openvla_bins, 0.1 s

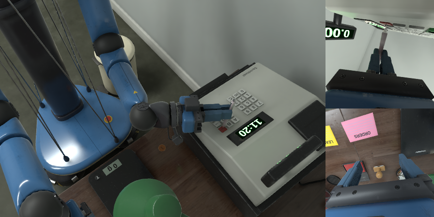R -223 298 758, 0 49 87, 79 -54 30, 94. L 171 9 828, 100 -5 5, -7 -71 70, 9. Camera 1838, 0 -49 -87

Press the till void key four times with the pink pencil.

128 128 128 128 128 128 255 127 127 127 128 128 128 0
